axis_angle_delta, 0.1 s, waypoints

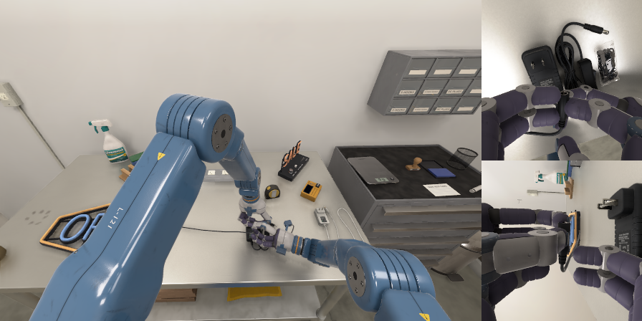R 536 201 966, -9 100 -4, 10 -3 -99, 22, tips 0 -20 130, 12 18 131, -12 18 131. L 565 200 960, 3 -13 -99, 17 -98 14, 3, tips 0 11 129, 12 -9 130, -12 -9 130. Camera 158 41 1597, 70 38 -61, 47 -88 -1

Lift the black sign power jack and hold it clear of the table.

right position: 0.1 0.0 0.0; rotation: -0.87 0.14 -0.48 0.2; thumb: 0.0 0.0 0.0; index: 0.0 0.0 0.0; middle: 0.0 0.0 0.0
left position: -0.4 -0.1 0.1; rotation: 0.35 0.27 -0.90 0.9; gripper: 0.0; thumb: 0.0 -1.5 -1.1; index: 0.0 1.3 -0.8; middle: 0.0 1.3 -0.8
